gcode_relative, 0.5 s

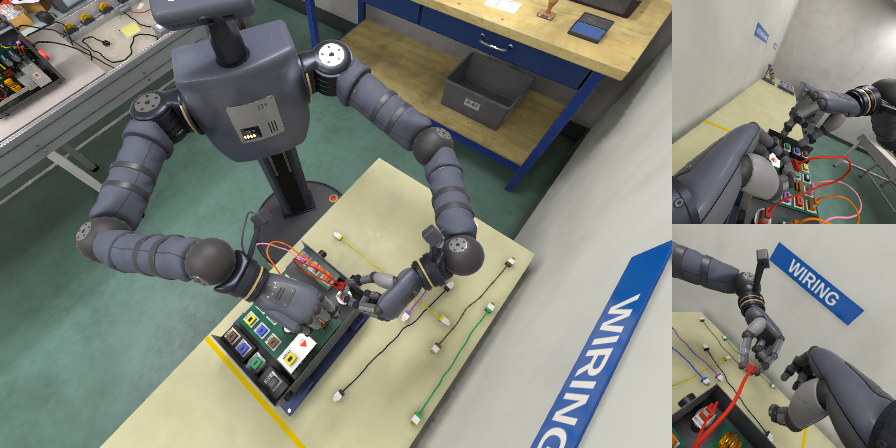R 638 24 275, 19 25 -95, 64 70 32, 23, tips 15 20 125, 15 73 126, 6 44 74, -10 40 66, -22 39 60. L 617 83 257, -52 -75 -42, -81 59 -5, 5, tips 16 -32 124, 16 -58 125, 6 -45 63, -10 -43 56, -22 -42 51. Base. Camera 762 62 862, -44 6 -90, 30 95 -8

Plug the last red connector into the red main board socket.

T1 G91 G1 X2.1 Y-2.4 Z3.6 A0.3 B-1.7 C0.9 S23.0
T2 G91 G1 X-1.1 Y-15.0 Z-8.6 A-2.6 B4.7 C-2.5 S0.0
T2 M100 (thumb) 1.1 -0.9 -1.0
T2 M100 (index) -0.6 -1.0 0.7
